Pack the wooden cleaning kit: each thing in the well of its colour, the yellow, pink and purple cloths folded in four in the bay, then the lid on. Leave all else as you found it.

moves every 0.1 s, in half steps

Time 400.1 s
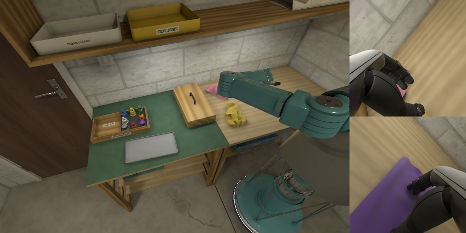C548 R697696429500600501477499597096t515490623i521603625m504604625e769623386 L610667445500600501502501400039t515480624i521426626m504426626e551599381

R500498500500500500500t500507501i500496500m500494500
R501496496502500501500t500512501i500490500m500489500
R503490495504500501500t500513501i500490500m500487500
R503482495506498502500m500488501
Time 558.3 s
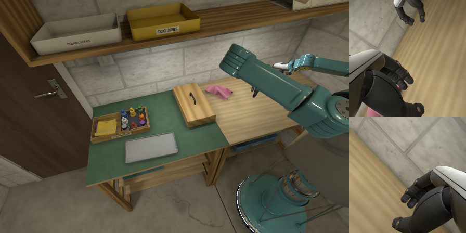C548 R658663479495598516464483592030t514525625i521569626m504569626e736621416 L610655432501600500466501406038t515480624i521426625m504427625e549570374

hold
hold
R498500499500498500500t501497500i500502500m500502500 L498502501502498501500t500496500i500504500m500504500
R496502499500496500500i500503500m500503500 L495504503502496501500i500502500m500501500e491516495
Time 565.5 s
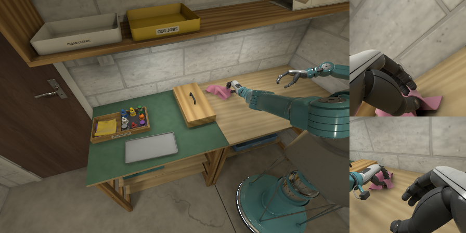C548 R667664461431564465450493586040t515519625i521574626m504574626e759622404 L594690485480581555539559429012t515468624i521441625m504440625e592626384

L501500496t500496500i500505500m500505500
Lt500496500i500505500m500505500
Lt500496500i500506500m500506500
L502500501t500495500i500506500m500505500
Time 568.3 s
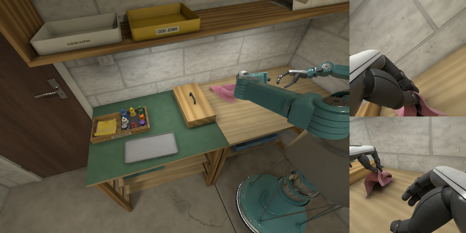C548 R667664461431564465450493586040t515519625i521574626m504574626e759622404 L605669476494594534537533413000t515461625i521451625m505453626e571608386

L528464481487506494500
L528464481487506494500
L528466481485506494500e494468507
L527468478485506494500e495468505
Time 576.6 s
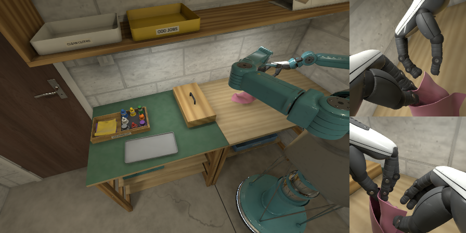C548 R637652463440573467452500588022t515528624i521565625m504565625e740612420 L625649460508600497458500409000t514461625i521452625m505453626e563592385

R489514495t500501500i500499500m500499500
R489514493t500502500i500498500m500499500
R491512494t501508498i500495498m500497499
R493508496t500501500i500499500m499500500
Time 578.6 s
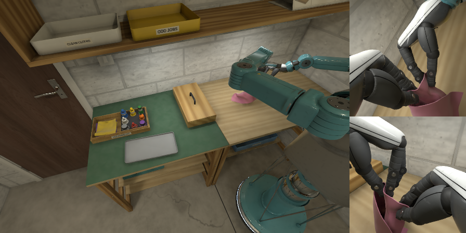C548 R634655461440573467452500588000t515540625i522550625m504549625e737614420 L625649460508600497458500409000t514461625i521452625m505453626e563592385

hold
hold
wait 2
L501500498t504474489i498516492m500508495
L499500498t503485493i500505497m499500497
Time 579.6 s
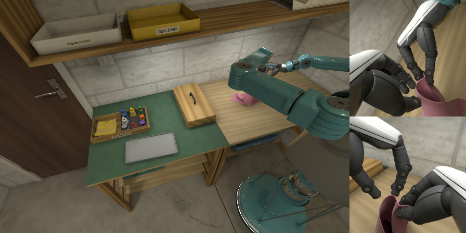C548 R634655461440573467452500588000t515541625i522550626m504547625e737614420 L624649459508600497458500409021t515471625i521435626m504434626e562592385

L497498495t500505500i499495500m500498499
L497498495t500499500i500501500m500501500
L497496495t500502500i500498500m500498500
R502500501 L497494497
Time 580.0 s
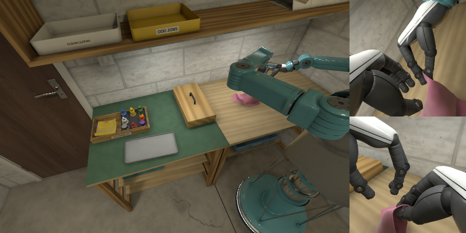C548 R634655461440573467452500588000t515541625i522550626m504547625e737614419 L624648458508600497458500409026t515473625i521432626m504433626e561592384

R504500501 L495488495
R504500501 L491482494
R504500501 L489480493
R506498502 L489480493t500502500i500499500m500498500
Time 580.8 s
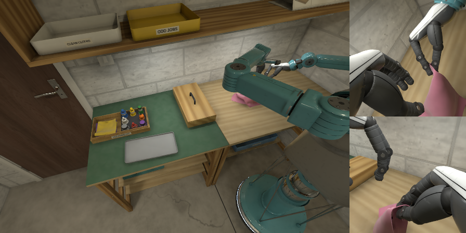C548 R638653461441575469454500589000t515541625i522550626m504547625e740612419 L619642454516599495461501408035t515478625i521428625m504428626e555590380

R521472491503504495500 L473506478490490475500
R523470492502504494500e527476499 L475506479490490475500
R523470490502506494500e525476498 L475508477490490475500
R523470490503506495500 L475508479490490475500
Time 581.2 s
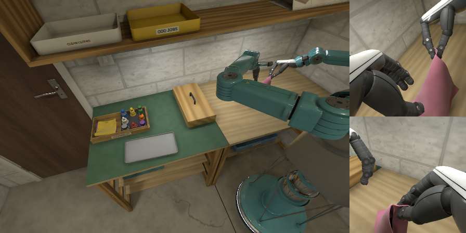C548 R643646459443578473458500591000t515541625i522550626m504547625e746608419 L614643448535593490468501405035t515478625i521428625m504428626e547594373

R523470490503504495500 L473508478490490475500
R523470492502504494500 L475508477490490475500t500502500i500499500m500499500
R521470491502504494500 L477510477491490473500
R519470491502504494500 L478514480491490473500t500501500
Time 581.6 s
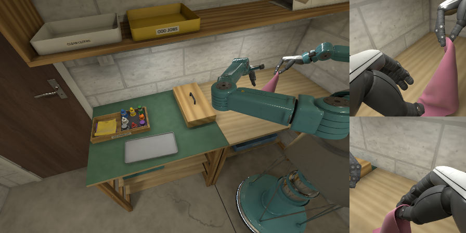C548 R648640457445580477461500592000t515541625i522550626m504547625e751605417 L609644443553584487476501403037t515480625i521427625m504427626e542599365

R515468492502506494500 L486520484495490474500e484522469
R508464492502506494500 L495526486497490474500
R505464491502504492500 L501530488497488474500
R505464491502506492500 L501532490497488472500
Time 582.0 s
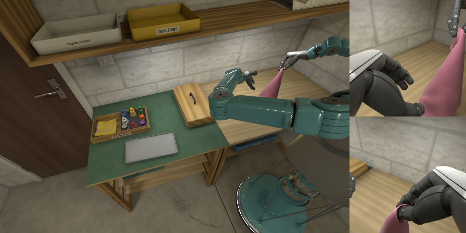C548 R650633456449584480464500593000t515541625i522550626m504547625e753601418 L609649441569571490484502401038t515480625i521427625m504427626e539605358

R505464491502506492500 L501532490497490472500
R505464491502506494500 L501534490497490472500
R505464491502504494500 L503532488497488474500
R506462493502504492500 L503532488497488474500
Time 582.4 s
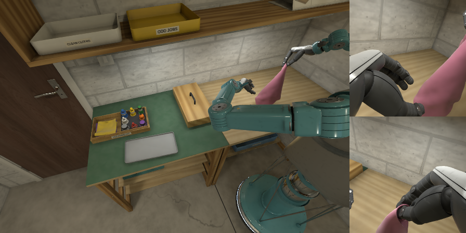C548 R651625454452586484468500595000t516541625i522550626m504546624e753597419 L610656438583556495492502400038t515480625i521427625m504427626e540616353

R504462493502506492500e496470507 L501532488499488473500
R503464490502506492500 L503534488499488473500
R505464491502506492500 L503534488497488472500
R505466491502504494500 L503532490497490474500
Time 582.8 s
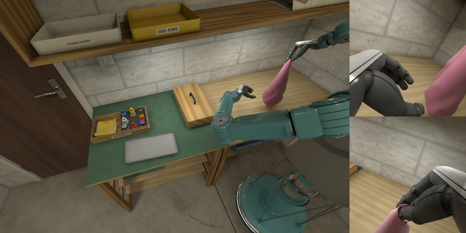C548 R653617452456589488473500596000t516541625i522550626m504546624e751591420 L611662436593538502502501400038t515480625i521427625m504427626e544627346

R503474495501504496500 L502524492499492481500
R501484496501502496500 L502514494499496489500
L501506496499498496500
L500502500
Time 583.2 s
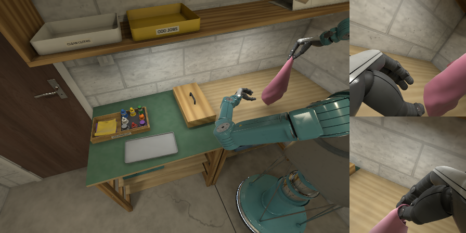C548 R653614452458590489474500597000t516541625i522550626m504546624e750589421 L611665435595531505505500400038t515480625i521427625m504427626e548633342

hold
hold
hold
hold
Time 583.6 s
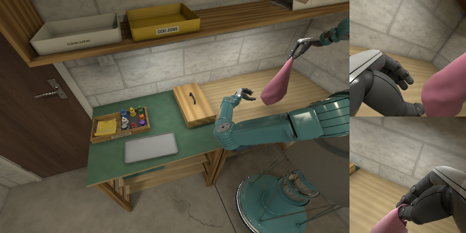C548 R653614452458590489474500597000t516541625i522550626m504546624e750589421 L611665436595531505505500400038t515480625i521427625m504427626e548633342

hold
hold
hold
hold
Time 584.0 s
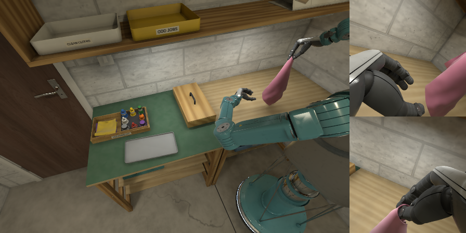C548 R653614452458590489474500597000t516541625i522550626m504546624e750589421 L611665435595531505505500400038t515480625i521427625m504427626e548633342

hold
hold
hold
hold
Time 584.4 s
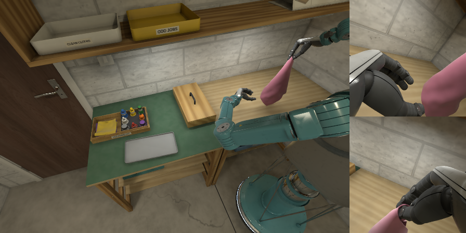C548 R653614452458590489474500597000t516541625i522550626m504546624e750589421 L611665436595531505505500400038t515480625i521427625m504427626e548633342

hold
hold
hold
hold
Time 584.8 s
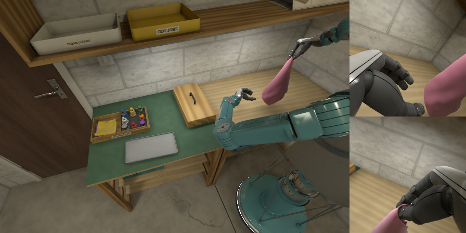C548 R653614452458590489474500597000t516541625i522550626m504546624e750589421 L611665435595531505505500400038t515480625i521427625m504427626e548633342

hold
hold
hold
hold
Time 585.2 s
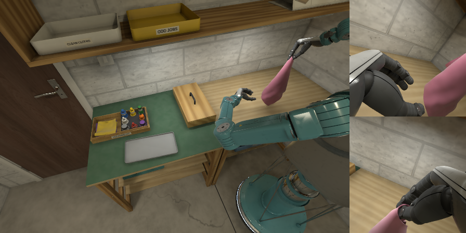C548 R653614452458590489474500597000t516541625i522550626m504546624e750589421 L611665435595531505505500400038t515480625i521427625m504427626e548633342

hold
hold
hold
hold
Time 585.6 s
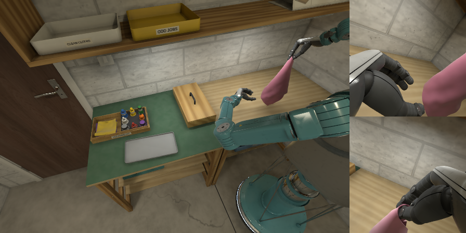C548 R653614452458590489474500597000t516541625i522550626m504546624e750589421 L611665435595531505505500400038t515480625i521427625m504427626e548633342

hold
hold
hold
hold
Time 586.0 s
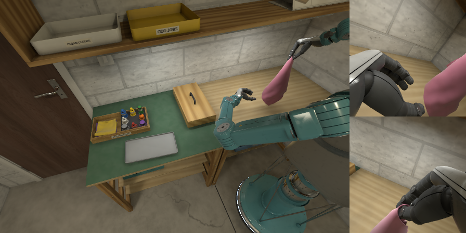C548 R653614452458590489474500597000t516541625i522550626m504546624e750589421 L611665435595531505505500400038t515480625i521427625m504427626e548633342

hold
hold
hold
hold
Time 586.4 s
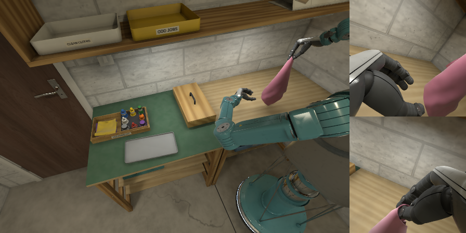C548 R653614452458590489474500597000t516541625i522550626m504546624e750589421 L611665435595531505505500400038t515480625i521427625m504427626e548633342

hold
hold
hold
hold
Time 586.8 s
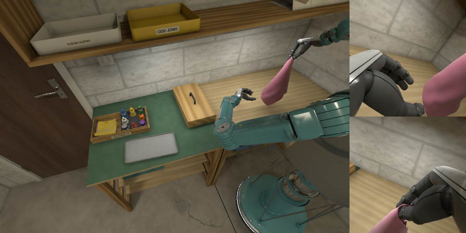C548 R653614452458590489474500597000t516541625i522550626m504546624e750589421 L611665435595531505505500400038t515480625i521427625m504427626e548633342

hold
hold
hold
hold
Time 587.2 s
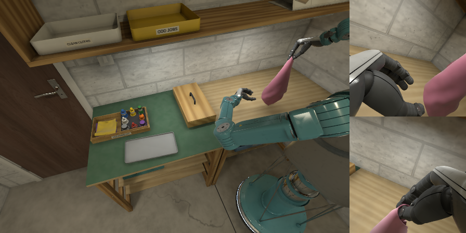C548 R653614452458590489474500597000t516541625i522550626m504546624e750589421 L611665435595531505505500400038t515480625i521427625m504427626e548633342

hold
hold
hold
hold
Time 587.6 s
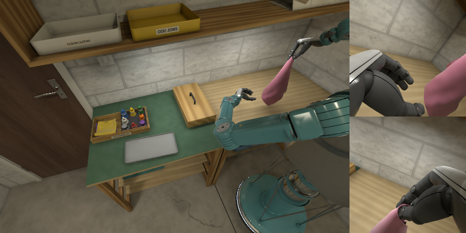C548 R653614452458590489474500597000t516541625i522550626m504546624e750589421 L611665435595531505505500400038t515480625i521427625m504427626e548633342

R500500500501502498500
R502500501499504496500
R501498498498506493500
R501498498499510489500
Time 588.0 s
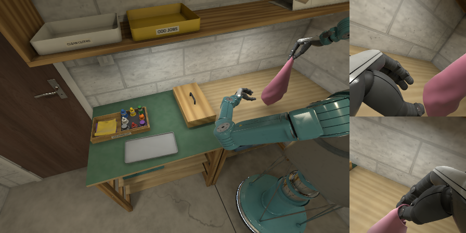C548 R653614451461591489477502597000t516541625i522550626m504546624e749588421 L611665436595531505505500400038t515480625i521427625m504427626e548633342

R501498498498514483500
R502498499497516479500
R503498497496516476500
R503500497497518474500
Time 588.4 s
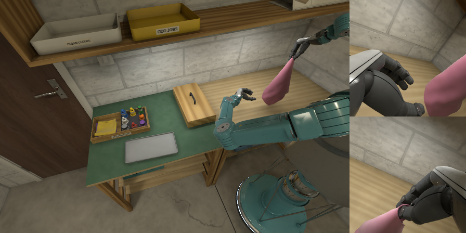C548 R654614451475596491490506599000t516541625i522551626m504546624e742584424 L611665436595531505505500400038t515480625i521427625m504427626e548633342

R503498497497520474500
R503498497497520474500
R502498499497520472500
R502500499497520472500e448468507
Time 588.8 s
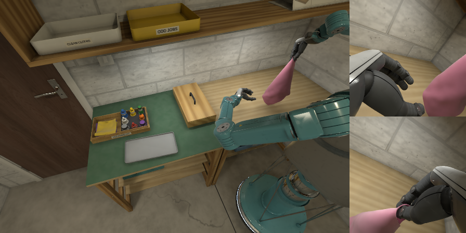C548 R656614451493599491506509599000t516541625i522551626m504546624e731579427 L611665436595531505505500400038t515480625i521427625m504427626e548633342

R501498496497520474500e449460503
R503498497497520474500e452458500
R503500497497520474500e451456497
R502500499497520474500e450458493
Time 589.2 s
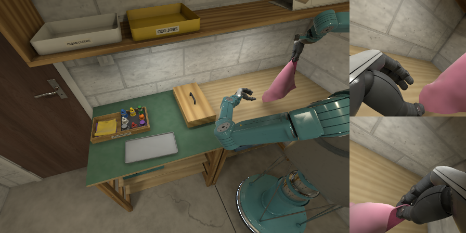C548 R657614450510599489523509597000t516542625i522551626m504546624e721570427 L611665436595531505505500400038t515480625i521427625m504427626e548633342

R502500499495518474500e444460491
R502500499495518472500e445466489
R502500499497520472500e445472487
R502500499497520474500e444474485
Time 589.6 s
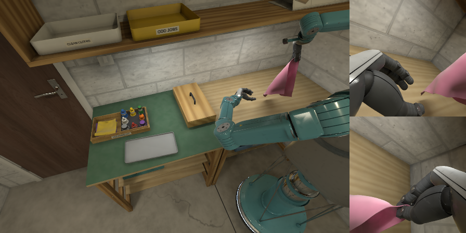C548 R659614449528594483538505592000t516542625i522551626m504546624e709562424 L611665435595531505505500400038t515480625i521427625m504427626e548633342

R502500499498518477500e450478485
R502500499499516481500e454482486
R502500499498512485500
R502500499499508487500e473494491
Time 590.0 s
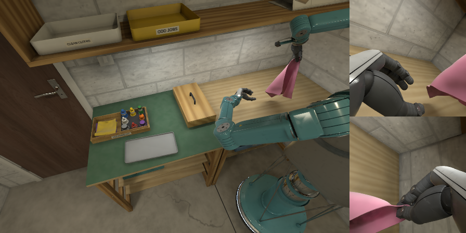C548 R659614449538590478549501587000t516542625i522551626m504546624e700559421 L611665435595531505505500400038t515480625i521427625m504427626e548633342

R502500501498506491500
Re489490493
hold
hold
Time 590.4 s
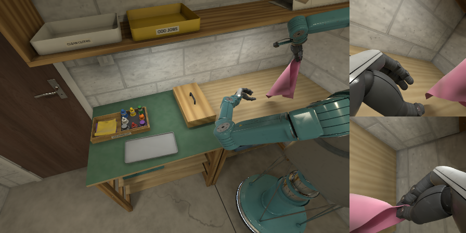C548 R660614449540588477550500586000t516542625i522551626m504546624e697557420 L611665435595531505505501400038t515480625i521427625m504427626e548633342

hold
hold
hold
hold
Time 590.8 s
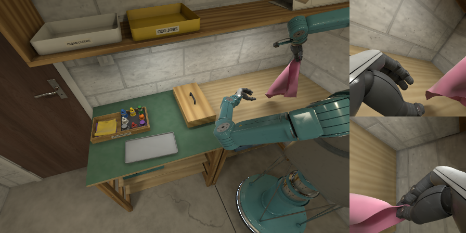C548 R660614449540588477550500587000t516542625i522551626m504546624e697557420 L611665435595531505505500400038t515480625i521427625m504427626e548633342

hold
hold
hold
hold
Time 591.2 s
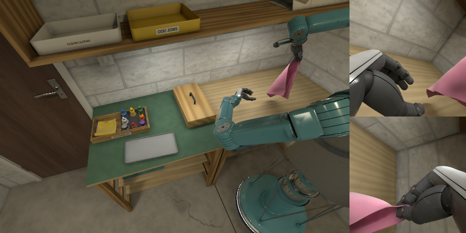C548 R660614449540588477550500587000t516542625i522551626m504546624e697557420 L611665435595531505505500400038t515480625i521427625m504427626e548633342

hold
hold
hold
hold
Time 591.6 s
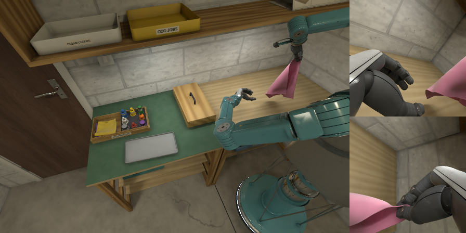C548 R660614449540588477550500587000t516542625i522551626m504546624e697557420 L611665436595531505505500400038t515480625i521427625m504427626e548633342

hold
hold
hold
hold
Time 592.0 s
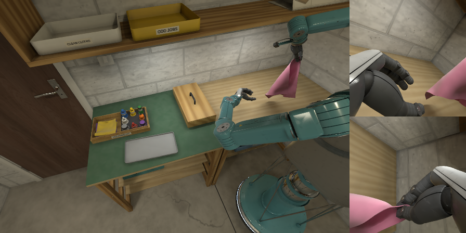C548 R660614449540588477550500587000t516542625i522551626m504546624e697557420 L611665435595531505505500400038t515480625i521427625m504427626e548633342

hold
hold
hold
hold
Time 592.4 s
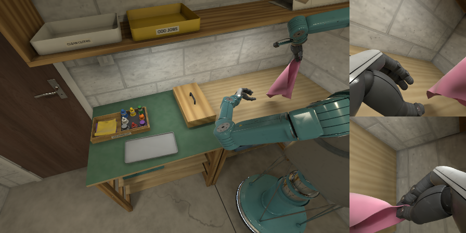C548 R660614449540588477550500587000t516542625i522551626m504546624e697557420 L611665435595531505505500400038t515480625i521427625m504427626e548633342

hold
hold
hold
hold
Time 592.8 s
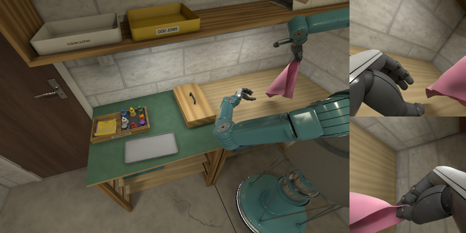C548 R660614449540588477550500587000t516542625i522551626m504546624e697557420 L611665435595531505505500400038t515480625i521427625m504427626e548633342

hold
hold
hold
hold
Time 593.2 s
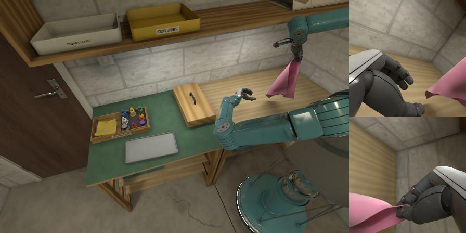C548 R660614449540588477550500587000t516542625i522551626m504546624e697557420 L611665435595531505505500400038t515480625i521427625m504427626e548633342

hold
hold
hold
hold
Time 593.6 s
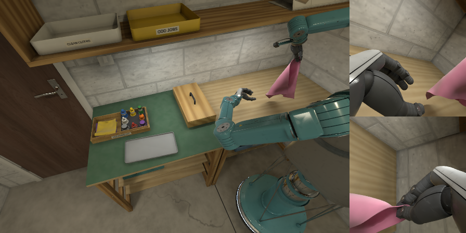C548 R660614449540588477550500587000t516542625i522551626m504546624e697557420 L611665435595531505505500400038t515480625i521427625m504427626e548633342

hold
hold
hold
hold
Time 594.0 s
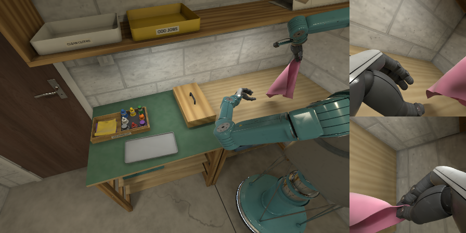C548 R660614449540588477550500587000t516542625i522551626m504546624e697557420 L611665435595531505505500400038t515480625i521427625m504427626e548633342

hold
hold
hold
hold
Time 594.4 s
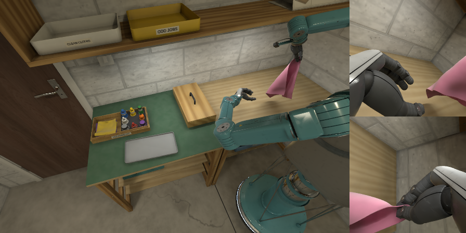C548 R660614449540588477550500587000t516542625i522551626m504546624e697557420 L611665435595531505505500400038t515480625i521427625m504427626e548633342

R500502500501502498500 L501500498500498500500t500497500i500502500m500503500
Re495492495 L503500497500496500500t500496499m500502499
R500502500500504500500 L504502493500492500500t501491498i500506499m500503499
R498502499500506500500e494490492 L506502491500486500500t500498500i500501500m500501500
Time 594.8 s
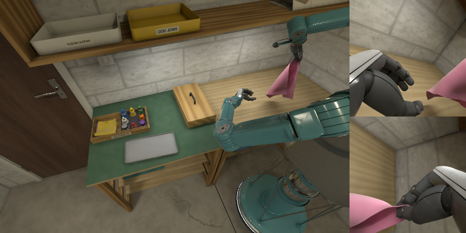C548 R660614449540588476552500585000t516542625i522551626m504546624e696556419 L612665435595531509509500400029t516474623i521430625m505430625e547633341

R499504498500506500500e489492493 L509502488500482500500t500496500i500503500m500502500
R498504499500508500500e489494493 L512500487500478500500t499504501i500499500m499500500
R498506499500510500500e487498494 L513500483500474500500
R498506499500510500500e487498494 L513502481501472498500m500499500
